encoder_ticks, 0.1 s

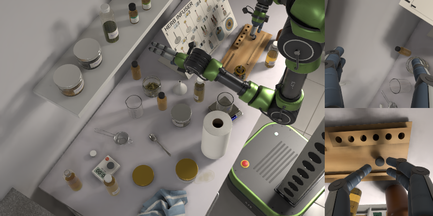R joints 6 8 75 37 -99 67, 479 -196 61, 0 0 -100, 31 -95 0, 28, tips 0 -23 146, 12 22 147, -12 22 147. L joints 22 -10 122 21 -84 4, 550 334 305, 92 14 -36, -27 -43 -86, 126, tips 0 75 145, 12 -74 147, -12 -74 147. Torso joints 751. Base. Camera -200 951 1588, 39 -30 -87, -68 -74 -5
2115,2135,2902,2467,919,2807,28,0,-23,146,12,22,147,-12,22,147,2297,1929,3432,2289,1094,2088,126,0,75,145,12,-74,147,-12,-74,147,751,0,0,2048

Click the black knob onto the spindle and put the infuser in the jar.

2115,2135,2896,2466,924,2804,28,0,-23,146,12,22,147,-12,22,147,2297,1929,3432,2289,1094,2088,126,0,75,145,12,-74,147,-12,-74,147,751,0,0,2048
